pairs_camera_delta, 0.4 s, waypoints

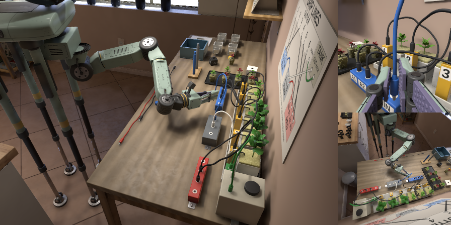R 205 -86 1089, 90 -21 38, 43 55 -72, 10. Base. Camera 724, -1 -78 -63

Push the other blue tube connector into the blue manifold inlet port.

position x=+32 y=-6 z=+14 rotation rx=+0.9 ry=-3.2 rz=-4.8 grip=-10 | base forward=+0 left=+0 turn_left=+0.0
